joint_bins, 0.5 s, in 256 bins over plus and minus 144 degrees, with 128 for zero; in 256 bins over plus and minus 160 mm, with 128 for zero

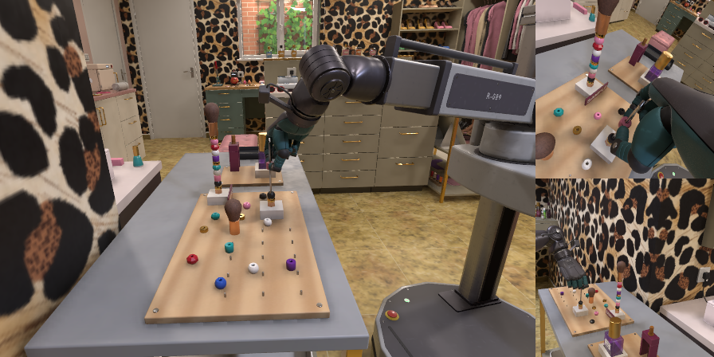R joints -11 98 91 -37 -91 102, 672 0 103, 26 3 -97, 1 -100 -3, 0, tips 18 35 104, 19 60 104, 7 33 70, -8 29 64, -17 31 56. Torso joints 525. Base. Camera 808 599 316, -20 -91 -35, -98 22 -2

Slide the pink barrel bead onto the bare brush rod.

128 124 124 128 131 130 1 128 124 130 127 134 131 128 128 128 128 128 128 128 128 128 128 128 128 128
